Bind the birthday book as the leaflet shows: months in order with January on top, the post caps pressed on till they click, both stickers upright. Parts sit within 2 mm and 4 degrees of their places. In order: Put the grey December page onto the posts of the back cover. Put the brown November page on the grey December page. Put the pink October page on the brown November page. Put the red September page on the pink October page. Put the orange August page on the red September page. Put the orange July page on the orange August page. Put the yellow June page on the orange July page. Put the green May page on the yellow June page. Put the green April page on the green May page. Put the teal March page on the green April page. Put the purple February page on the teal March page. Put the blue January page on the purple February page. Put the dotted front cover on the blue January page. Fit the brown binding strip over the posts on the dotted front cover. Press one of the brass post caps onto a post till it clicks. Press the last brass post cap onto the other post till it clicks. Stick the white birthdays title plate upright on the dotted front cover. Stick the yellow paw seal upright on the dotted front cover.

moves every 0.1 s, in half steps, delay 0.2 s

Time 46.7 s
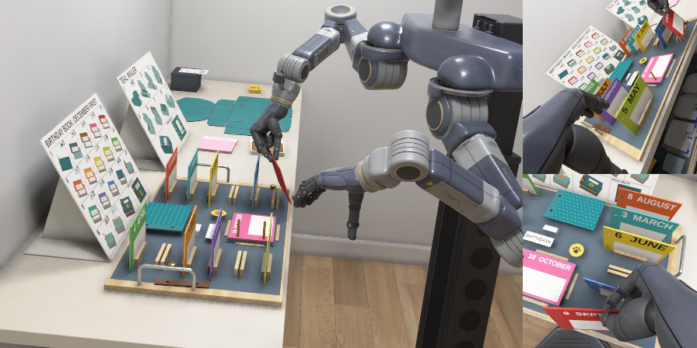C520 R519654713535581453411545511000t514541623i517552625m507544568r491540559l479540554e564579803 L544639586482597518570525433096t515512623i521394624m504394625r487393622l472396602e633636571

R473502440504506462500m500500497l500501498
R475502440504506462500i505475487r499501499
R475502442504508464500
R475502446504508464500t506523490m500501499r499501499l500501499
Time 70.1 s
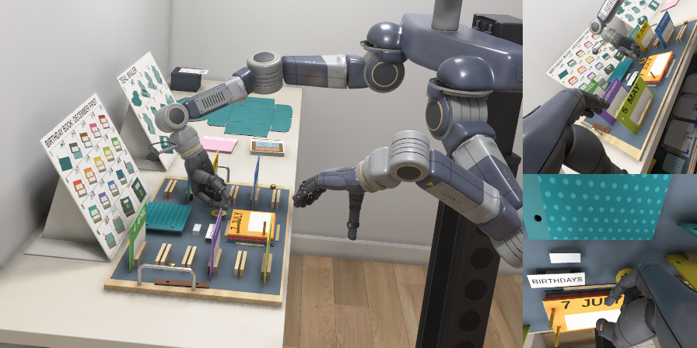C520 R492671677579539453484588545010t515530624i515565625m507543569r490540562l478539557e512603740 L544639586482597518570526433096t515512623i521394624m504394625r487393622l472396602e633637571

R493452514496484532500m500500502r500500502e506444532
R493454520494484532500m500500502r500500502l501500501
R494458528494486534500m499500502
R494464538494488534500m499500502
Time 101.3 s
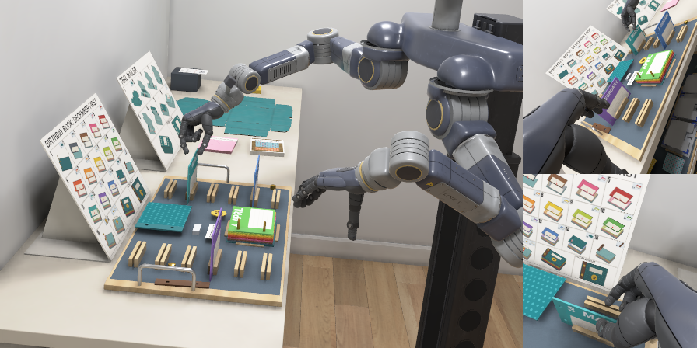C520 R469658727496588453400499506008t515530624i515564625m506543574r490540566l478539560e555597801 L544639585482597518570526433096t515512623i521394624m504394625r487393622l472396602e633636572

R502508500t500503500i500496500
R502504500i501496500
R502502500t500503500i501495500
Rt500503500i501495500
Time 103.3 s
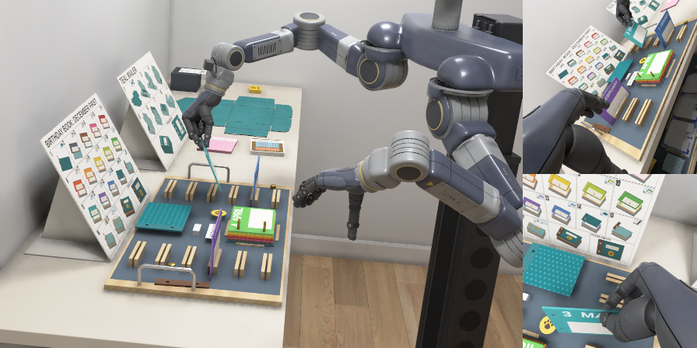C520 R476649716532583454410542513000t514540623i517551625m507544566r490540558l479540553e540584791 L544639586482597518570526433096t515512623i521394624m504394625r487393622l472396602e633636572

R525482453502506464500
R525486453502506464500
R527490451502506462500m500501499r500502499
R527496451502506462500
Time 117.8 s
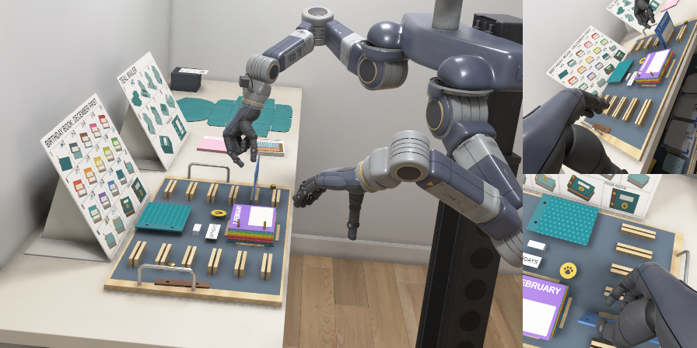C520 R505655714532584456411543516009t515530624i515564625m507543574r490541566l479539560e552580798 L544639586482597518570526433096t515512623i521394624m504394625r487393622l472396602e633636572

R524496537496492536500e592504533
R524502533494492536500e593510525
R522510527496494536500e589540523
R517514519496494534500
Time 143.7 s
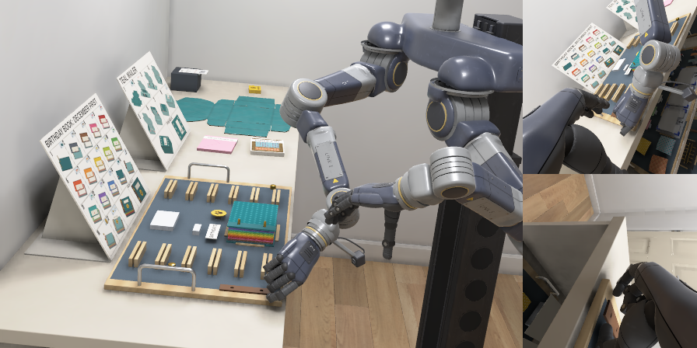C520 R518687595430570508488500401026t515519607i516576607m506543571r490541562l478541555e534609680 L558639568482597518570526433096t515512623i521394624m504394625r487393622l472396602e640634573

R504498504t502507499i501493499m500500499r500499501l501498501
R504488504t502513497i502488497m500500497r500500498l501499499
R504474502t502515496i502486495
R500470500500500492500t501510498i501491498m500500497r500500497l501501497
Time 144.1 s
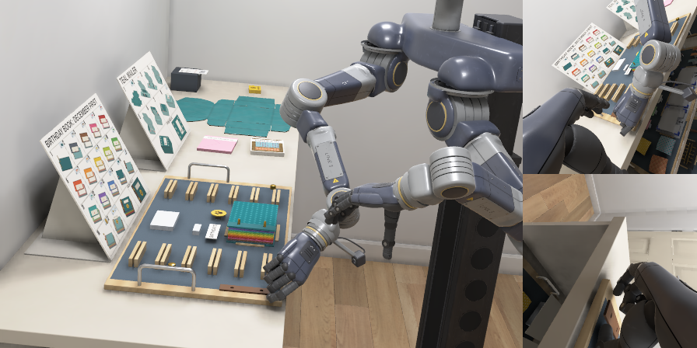C520 R518687595430571508488500401023t516521606i517574607m506544573r490540565l479539558e534609680 L558639568482597518570526433096t515512623i521394624m504394625r487393622l472396602e640634573

R492476500501500478500t500492502i499507503m500500503r500500502l500500502
R486484497500498468500m500500502r500500502l500499502
R480492497500498466500m500500504r500501503
R478496499500498466500t499496501r500500502l500500502e483494521
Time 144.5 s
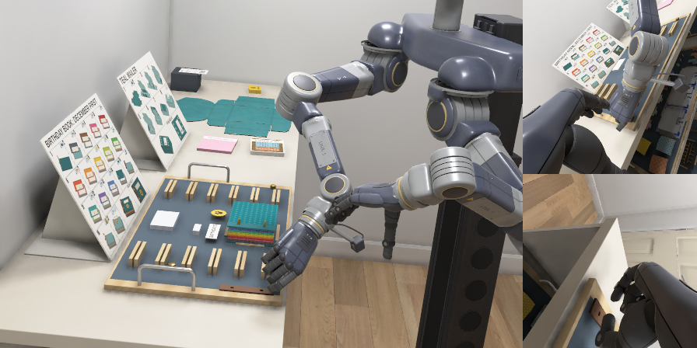C520 R517682594440580508489502401018t517525605i517571607m506543572r490541564l479539558e530605685 L558639568482597518570526433096t515512623i521394624m504394625r487393622l472396602e640634573

R478496501498498466500
R478492503496500466500
R480492505496500466500
R479496509494498466500
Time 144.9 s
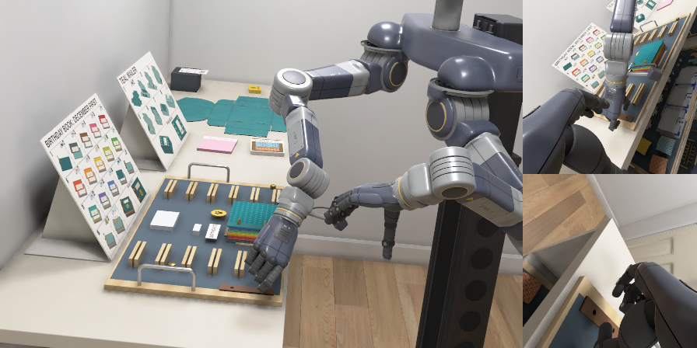C520 R513682594460591508491504401023t516521606i517573607m506543574r490541565l478539560e527605688 L558639568482597518570526433096t515512623i521394624m504394625r487393622l472396602e640634573

R481500511492496465500
R481506511492498465500
R485514509494498468500
R492516508495498476500
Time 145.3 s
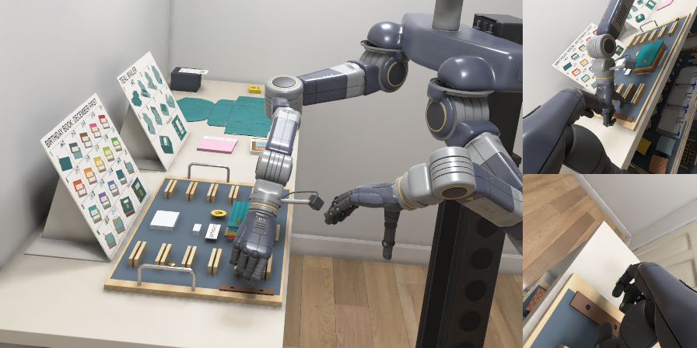C520 R510681595485599503493502400023t516521606i517574607m506543574r490541566l478539560e523610695 L558639568482597518570526433096t515512623i521394624m504394625r487393622l472396602e640634573

R500508504497498488500
R502500502 L502498502
hold
hold
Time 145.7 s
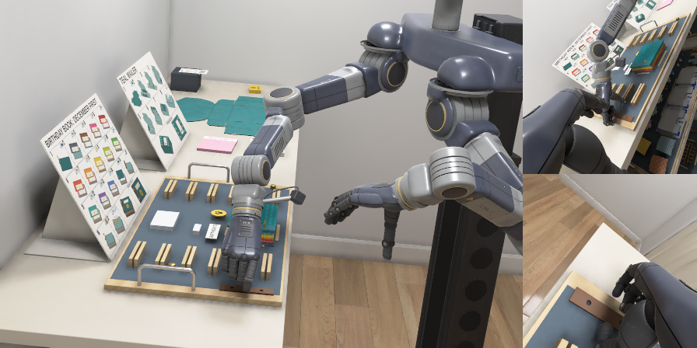C520 R508684596500600500495500400023t516521606i517574607m506543574r490541566l478539560e524617696 L558639567482597518570526433096t515512623i521394624m504394625r487393622l472396602e640634573

hold
R502508504t501504500i500496501
R502516506t501505500
R502518504i501495500
R502514502i500495500
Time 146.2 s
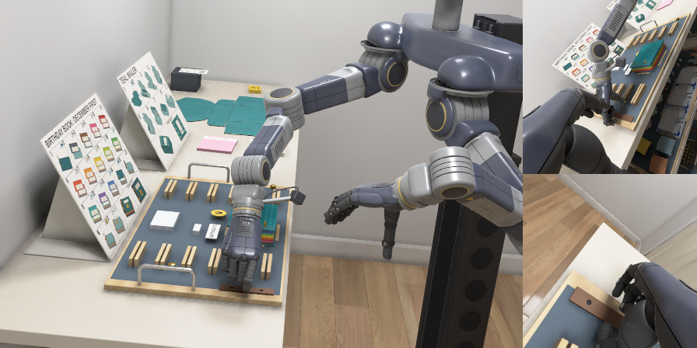C520 R508686596500600500494500400020t517522606i517572608m506543574r490541566l478539560e525618696 L558639568482597518570526433096t515512623i521394624m504394625r487393622l472396602e640634573

R502508504500498500500i501495500
Rt500501500i500495500
R502500504t500502500i500495500
Rt500503500i500495500
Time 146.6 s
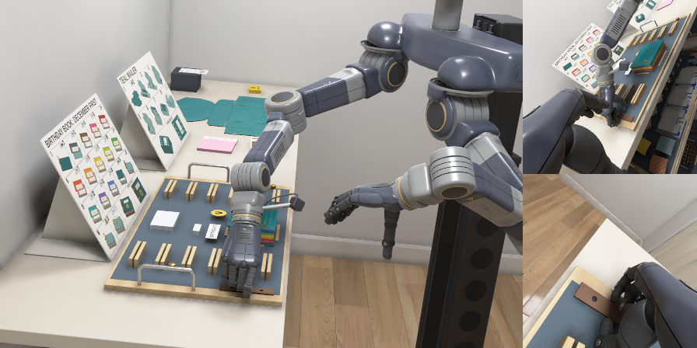C520 R508688596500600500495500400014t517526606i517566608m506543574r490541566l478539560e525619696 L558639567482597518570526433096t515512623i521394624m504394625r487393622l472396602e640634573

Rt500504500i500495500
Rt500504500i500498500
Rt500501499l501500499
Rt501503498i501497498m500500497r500500497l501500497
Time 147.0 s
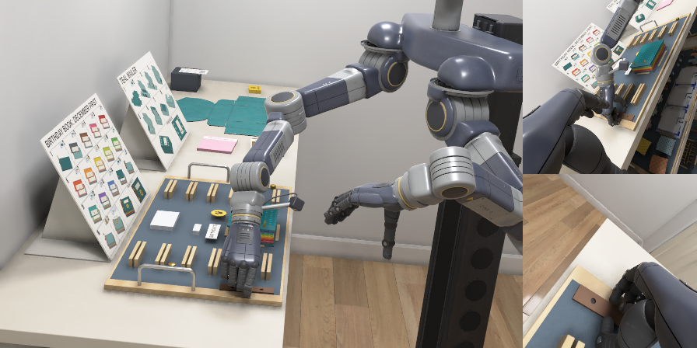C520 R508688596500600500495500400009t517529607i518562608m506543574r490541566l478539560e525619696 L558639568482597518570526433096t515512623i521394624m504394625r487393622l472396602e640634573

R502494502i501496498
R502486502t501504498i501495498m500500497r500500497e496486500
R502480502m500500497r500500497l501500497
R502478502t499503498m500500497
R502480502m500500497r500500497
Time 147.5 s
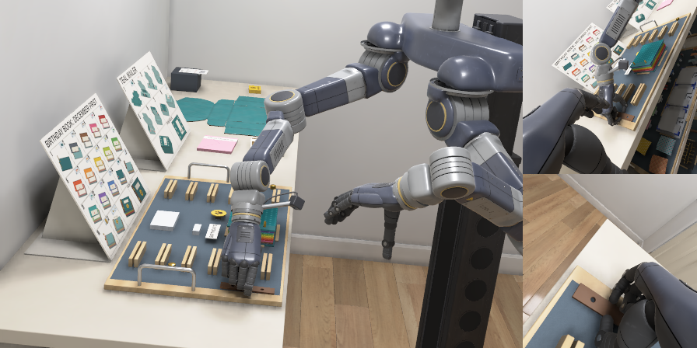C520 R508687596500600500495500400008t518530607i518562608m506543571r490541563l479539557e525618696 L558639567482597518570526433096t515512623i521394624m504394625r487393622l472396602e640634573

R502480504m500500497r500501497l500501498
R501476516
R500470530m500500497
R499468556m500501498r499501499l500501499
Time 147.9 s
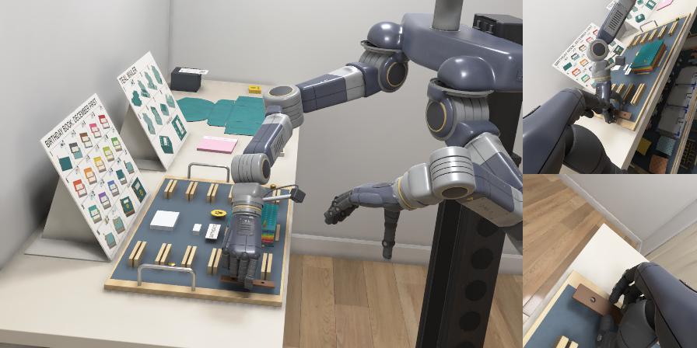C520 R508683596500600500495500400008t518530607i518562608m506543568r490541559l479539554e524616697 L558639568482597518570526433096t515512623i521394624m504394625r487393622l472396602e640634573

R497468580e463480582
R498470596e466482596
R500476602500498498500e474486599
R502480604e482486597
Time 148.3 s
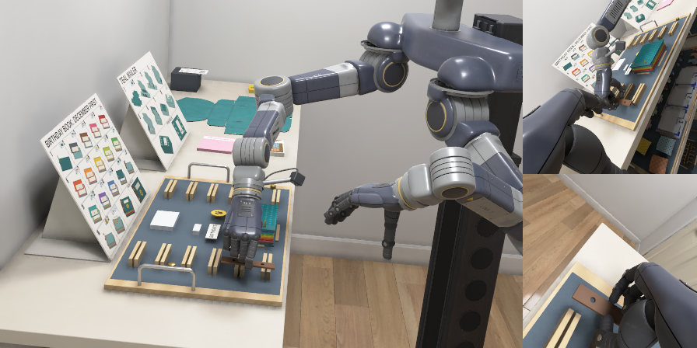C520 R508677607500600500495500400009t518530607i518562608m506544565r490542558l479541553e517612710 L558639567482597518570526433096t515512623i521394624m504394625r487393622l472396602e640634573

R502482604502500498500
R504482606
R506484605e506488597
R507486593500502500500
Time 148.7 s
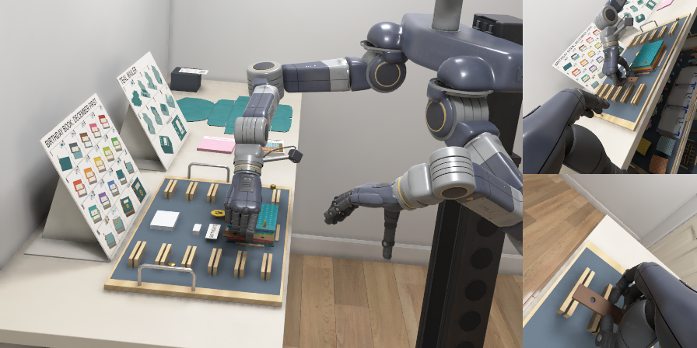C520 R508672630500600500496500400009t518530607i518562608m506544565r490542558l478541552e513609733 L558639568482597518570526433096t515512623i521394624m504394625r487393622l472396602e640634573

R508490577
R507498556
R504506540
R503506522500502500500
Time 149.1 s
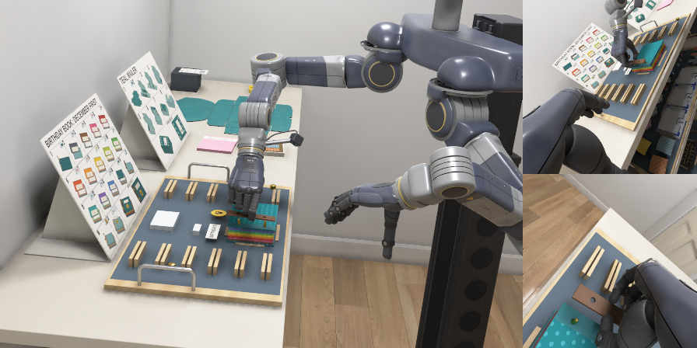C520 R509669650500600499494499400009t518530607i518562608m506544565r490542558l478541552e515607753 L558639568482597518570526433096t515512623i521394624m504394625r487393622l472396602e640634573

hold
R502498502502500500500
hold
hold
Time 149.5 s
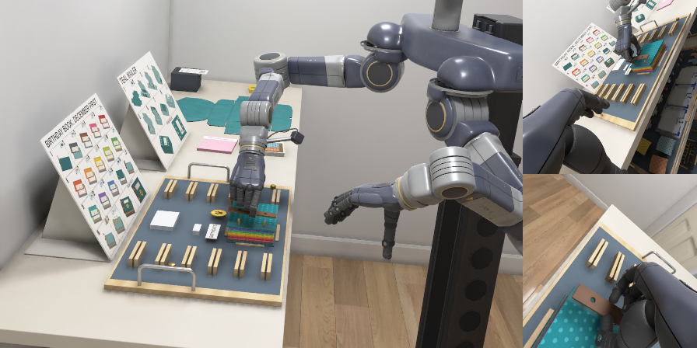C520 R509670655500600500493500400009t518530607i518562608m506544565r490542558l478541552e517608758 L558639568482597518570526433096t515512623i521394624m504394625r487393622l472396602e640634573

hold
R500508498498500494500
R500516496499500490500
R502516498500500492500
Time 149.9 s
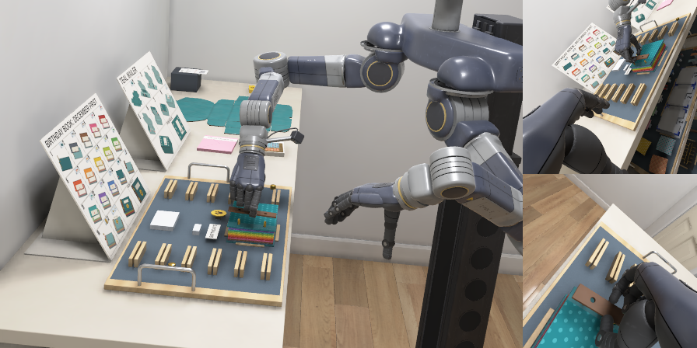C520 R509670655500600500494500400009t518530607i518562608m506544565r490542558l478541552e517608758 L558639568482597518570526433096t515512623i521394624m504394625r487393622l472396602e640634573

R502510502e498500494
R502510502
R502512502
R502514502
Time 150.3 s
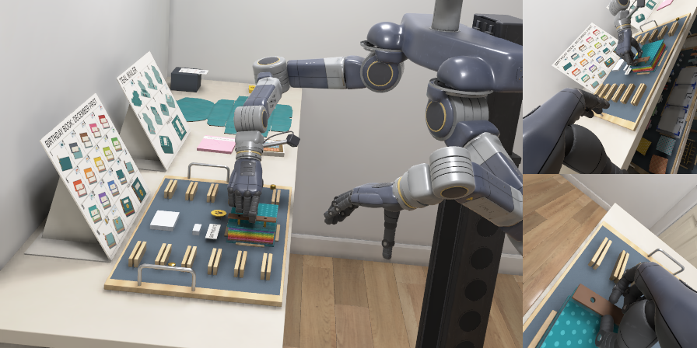C520 R509673654506600501494501400009t518530607i518562608m506544565r490542558l478541552e517610756 L558639568482597518570526433096t515512623i521394624m504394625r487393622l472396602e640634573

R500514502
R500510502
hold
hold
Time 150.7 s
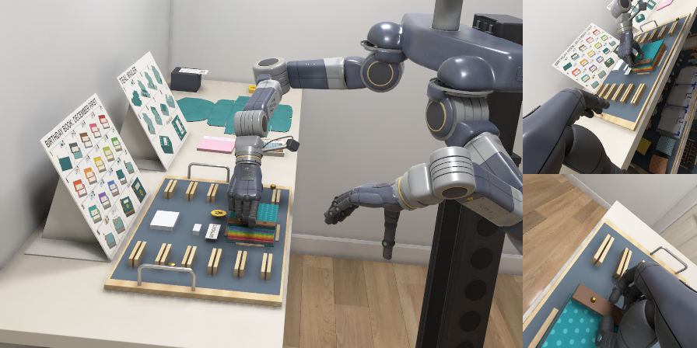C520 R509677654506600500494501400009t518530607i518562608m506544565r490542558l478541552e517612756 L558639568482597518570526433096t515512623i521394624m504394625r487393622l472396602e640634573

Rt499502499i501494497
Rt499501499i500495498 L498498506
R502500502i500498499 L482498527
Rt500499500i500501500 L467498548
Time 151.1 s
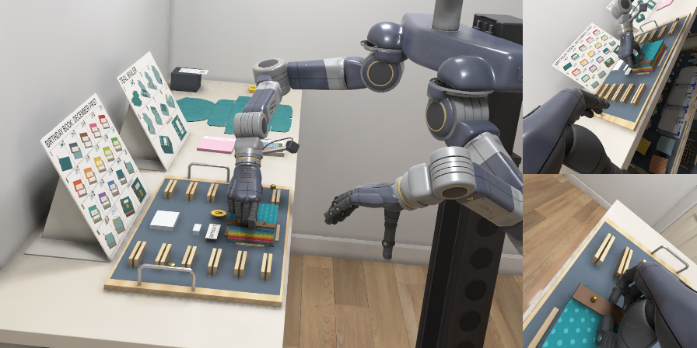C520 R509677654505600500494501400009t518530607i518562608m506544565r490542558l478541552e517612756 L558639568482597518570526433096t515512623i521394624m504394625r487393622l472396602e640634573

Rt500498500i500503500 L461498558e484508497
R502496502t500496500i500504500 L458498560e482504495
R502484502t500494501i500506500m500500501r500500501l500500501 L461498558e478506495
R498474498500500502500t499495500i499506500m500499505r500500502l501498503 L463498554e476506495
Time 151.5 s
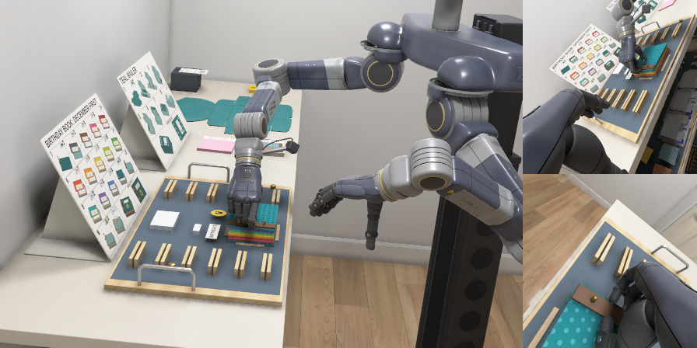C520 R509677654505600500494501400011t517528607i518564608m506544565r490542558l478541552e517612756 L550639577482597518570525433096t515512623i521394624m504394625r487393622l472396602e637635572

R481472481499500510500m500499507 L478498535e486504497
R462476460501498520500m500500506r501497504l501498503
R445492443503498524500m500500504r500497504l500499503
R432506432500500526500m500500503l500500502e483492421
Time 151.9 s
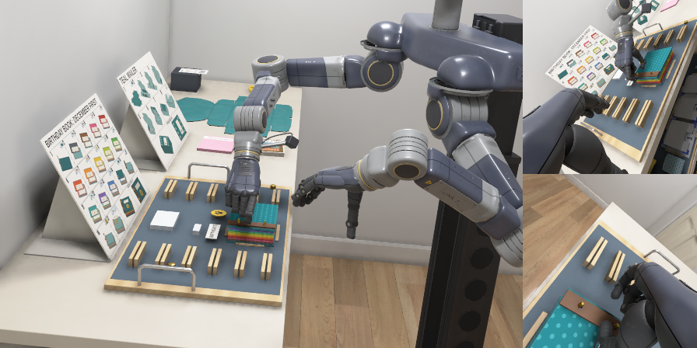C520 R504672650498600501494500400019t517523607i517571608m506543571r490541561l479539555e515608752 L544639586482597518570525433096t515512623i521394624m504394625r487393622l472396602e633636571

R426516430500500528500t500501500r500500502l500500502e489498419
R424522433500500530500e495506420
R424524433500500530500r500501501l501500502e501512416
R424524433500500530500r500501501e507514414
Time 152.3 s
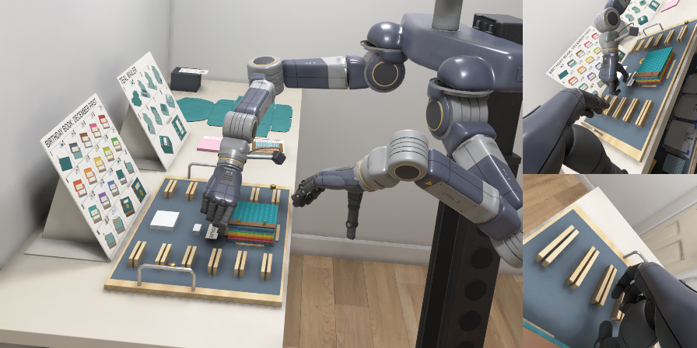C520 R490674636481598502495501400019t516523607i517571608m506543574r490539564l478539558e512607739 L544639586482597518570526433096t515512623i521394624m504394625r487393622l472396602e633636571

R430524436498500528500r500501501e513518417
R437526442498502526500r500501501e519520421
R453524455500502526500
R468522470501500522500
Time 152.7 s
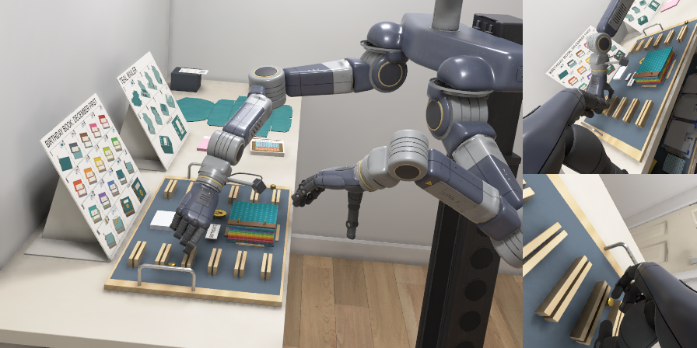C520 R473679621461592503494500400019t517524607i517571608m506543574r490540565l479539559e514610720 L544639586482597518570526433096t515512623i521394624m504394625r487393622l472396602e633636571

R485514487
hold
hold
R502498502500500502500
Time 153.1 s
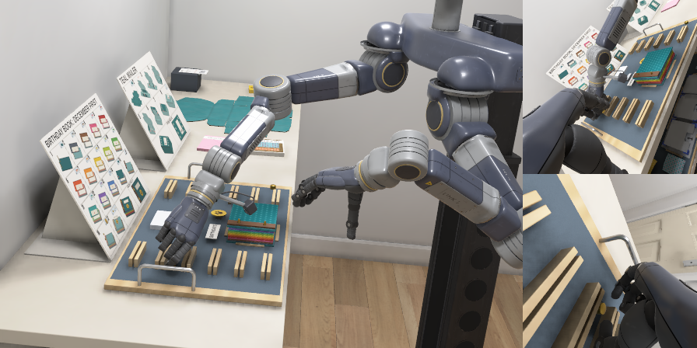C520 R466683615451587503494500400018t517524607i517571608m506543574r490540566l479539560e517613709 L544639586482597518570526433096t515512623i521394624m504394625r487393622l472396602e633636571

hold
hold
R502508504t501504500i501495500
R502518504t501505500
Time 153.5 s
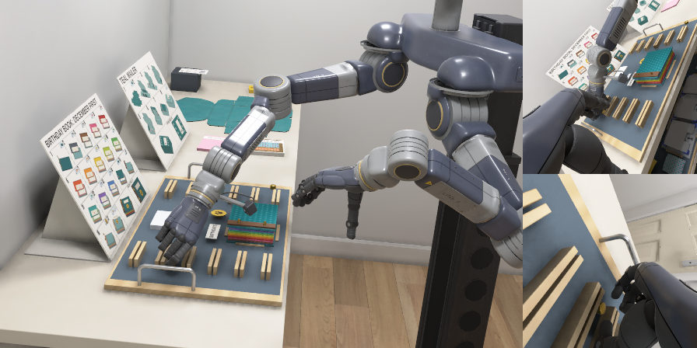C520 R466683615450587503494500400018t517524607i517571608m506543574r490540566l479539560e517613709 L544639586482597518570526433096t515512623i521394624m504394625r487393622l472396602e633636571

R502520502i501494500
R502514502i500494500
R502506502i500494500
R502502504t500501500i500495500
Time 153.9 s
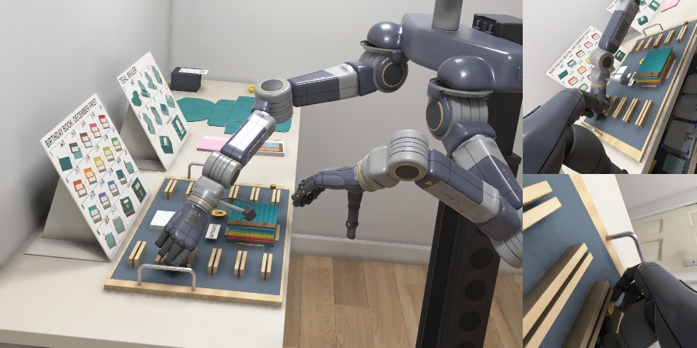C520 R466687615450587503494500400010t517529607i518564608m506543574r490540566l479539560e518616708 L544639586482597518570526433096t515512623i521394624m504394625r487393622l472396602e633636571

Rt500503500i501495500
Rt500504500i501495500
Rt500504500i501495500
Rt500501499i500498499
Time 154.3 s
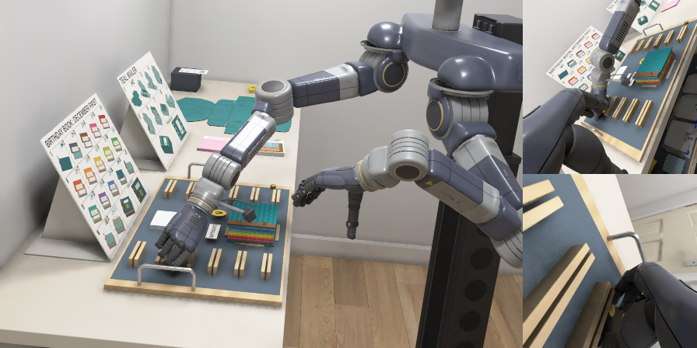C520 R466687615450587503494500400006t517531607i518559608m506543574r490540566l479539560e518616708 L544639586482597518570526433096t515512623i521394624m504394625r487393622l472396602e633636571

R502496504t501504497i501496497m500500498r500500498l500501498
R502488504t501507495i501493495m500500497r500500497l500500497
R502480504t501506497i501494497m500500497
R504476504t500502499i500497498m500500497r500500497l501500497
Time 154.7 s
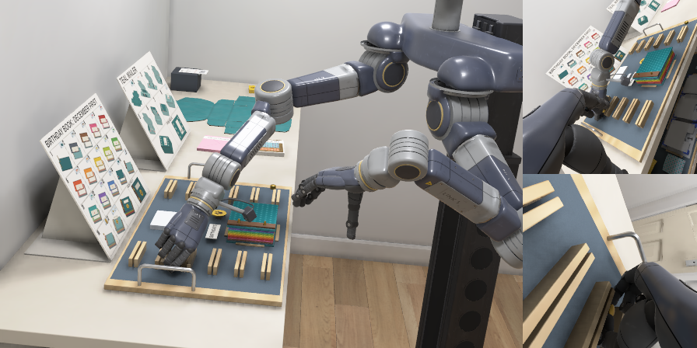C520 R466687615450587503494500400004t518532606i519558608m506543573r490540565l479539559e518616708 L544639586482597518570526433096t515512623i521394624m504394625r487393622l472396602e633636571

R513470511498500498500t500500499m500500497r500500497
R525464523498500494500m500500497l501501498e484472537
R545466545501500490500m500500497r500501497l500501498e479466557
R567474562501500486500t500502499m500500497e480472575
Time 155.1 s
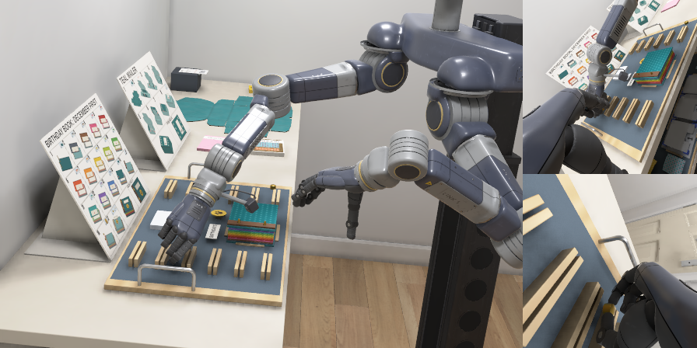C520 R468681617451587503494500400004t518532606i518559608m507544569r490540561l479539555e517613711 L544639586482597518570526433096t515512623i521394624m504394625r487393622l472396602e633636571

R578482569499500486500l500501498e485480581
R582486569499498486500i501496498m500501498r499501498
R584486569501498486500t500503499i501495498m500501498
R586484567501500486500i501494497m500501498l500501499
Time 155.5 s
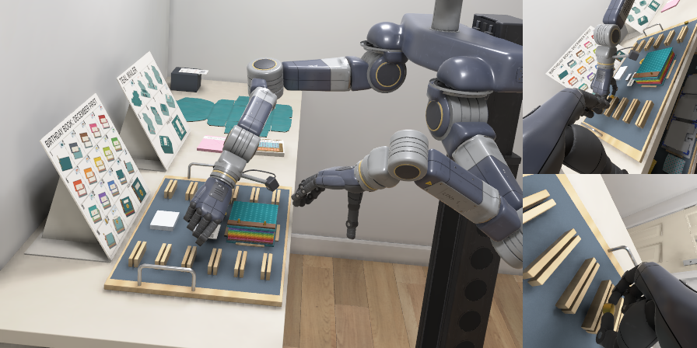C520 R482676629459591502494499400004t518533606i518559607m507544566r491541559l479541553e512606727 L544639586482597518570526433096t515512623i521394624m504394625r487393622l472396602e633636571

R586482565501500488500t500504498i501493497r500501498e504488564
R584482563501500488500t500505497m500500499l500501499
R575484558501502490500r500501499
R563486552500502492500t500507497i502491496
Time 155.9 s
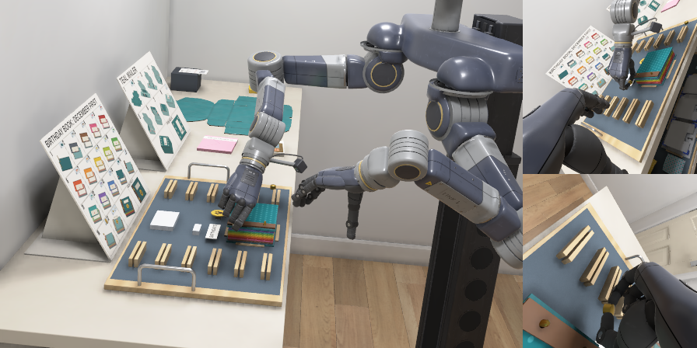C520 R501673644468595502495500400004t518533606i518559607m507545564r490542557l478542552e513605743 L544639586482597518570526433096t515512623i521394624m504394625r487393622l472396602e633637571

R548494539500500492500
R535500526500500494500
R519502515500500496500t500505497i501492496
Rt500503498i500494497
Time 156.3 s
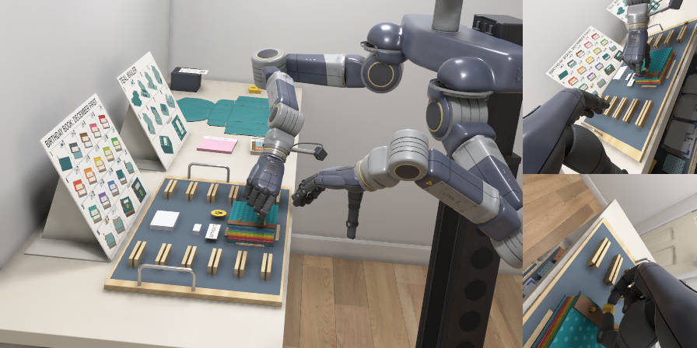C520 R514671654473596501494500400004t518533607i519558608m507545563r490543556l478542551e515606755 L544639586482597518570526433096t515512623i521394624m504394625r487393622l472396602e633637571

Rt500502499i500495498
Rm500500501r500500501l500499501
hold
hold
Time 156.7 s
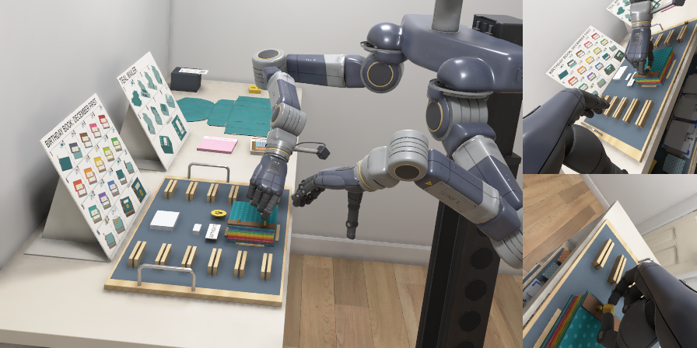C520 R515671655474597502494500400004t518533607i518559608m507545563r490543556l478542551e516606756 L544639586482597518570526433096t515512623i521394624m504394625r487393622l472396602e633637571

R502502500501500512500
R504502500501500524500e499512486
R506502498500500528500t500503498m500500501
R506502498500500528500t500502498
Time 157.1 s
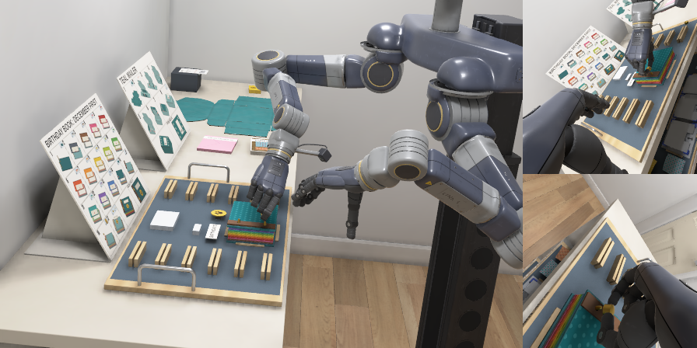C520 R515671654468595502494500400004t518533607i518559608m507545564r490543557l478541552e516606755 L544639586482597518570526433096t515512623i521394624m504394625r487393622l472396602e633637571

R506504500502500528500r500500501
R504502500502500528500
R504504500499500518500
R502506500
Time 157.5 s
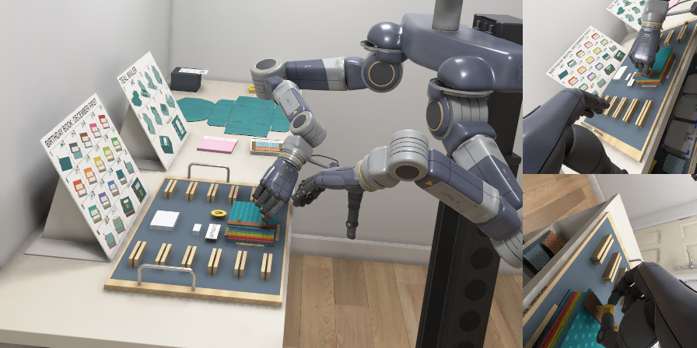C520 R515672654449586503494500400004t518533607i518559608m507545565r490542558l478541552e516611752 L544639586482597518570526433096t515512623i521394624m504394625r487393622l472396602e633636571

R500506502
R502506502
R502506502
R502506502
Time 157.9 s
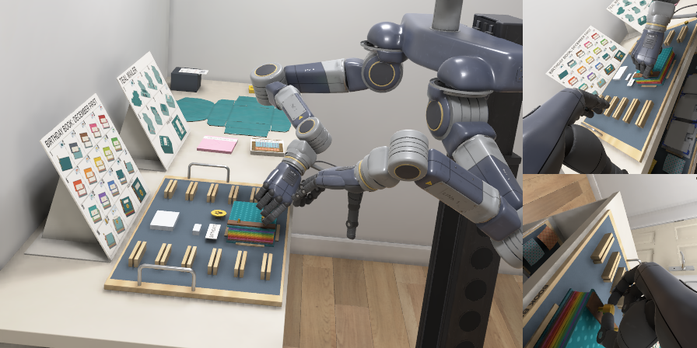C520 R515673654445583503494499400004t518533607i518559608m507545565r490543558l478541552e516615750 L544639586482597518570526433096t515512623i521394624m504394625r487393622l472396602e633636571

hold
hold
hold
Rt500501500i501497499
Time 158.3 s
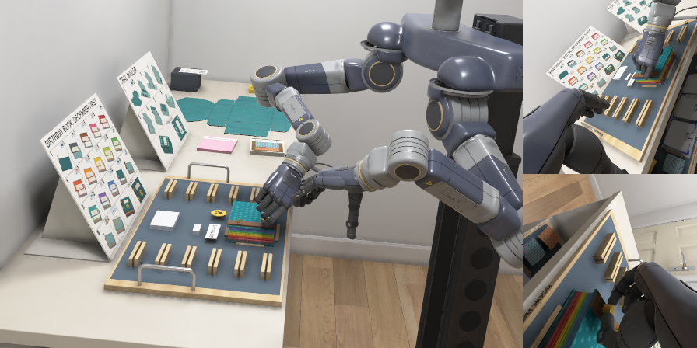C520 R515674654445583503494499400004t518533607i518559608m507545565r490543558l478541552e516616750 L544639586482597518570526433096t515512623i521394624m504394625r487393622l472396602e633636571

R500496502500500498500t500499500i500499500
R500496506501500488500t500498500i500501500
R498494508499500476500t500497500i499503500e497468516
R498494506498500470500t500496499i500504499e497462518
R498492504498500468500t499496500i499507499m500499502r500500502l500500502
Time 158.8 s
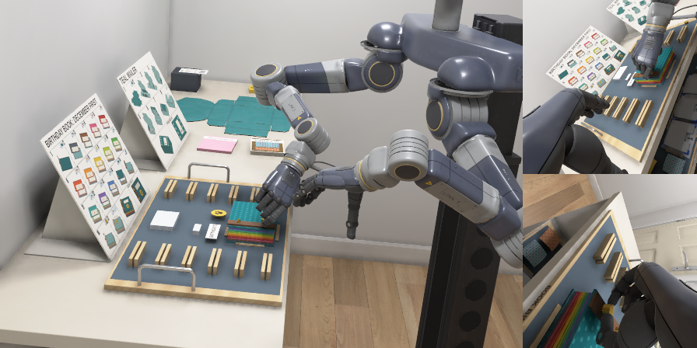C520 R515674654450587503494500400006t518531607i518560609m507545565r490543558l478541552e516612752 L544639586482597518570526433096t515512623i521394624m504394625r487393622l472396602e633636571

R500492502498500468500t500498500m500499505r500500503l500500503
R500492502498500470500i500503500m500499507r500498506l501498505
R500492502498500470500m500500506
R500494502498500470500
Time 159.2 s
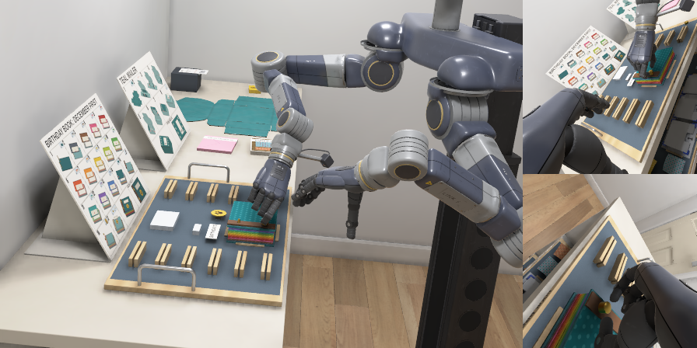C520 R515673654472596502494500400013t517527607i517567608m507544568r490542560l478541555e515605755 L544639586482597518570526433096t515512623i521394624m504394625r487393622l472396602e633636571

R500496496498500470500m500500502r500500502l500500502e498486500
R501498490498500472500r500500502
R503500480497500482500l500500502
R503502476
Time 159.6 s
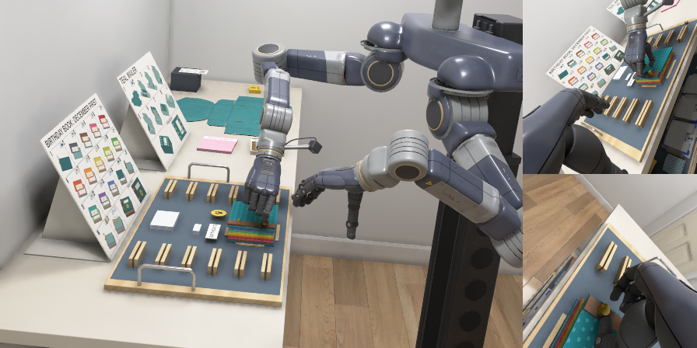C520 R515672654494600501494500400013t518527607i518567608m507543573r490541565l479539558e515602755 L544639586482597518570526433096t515512623i521394624m504394625r487393622l472396602e633636571

R503506484
R502512496e499504490
R502516502e498502492
R502520504t500501500e500510496
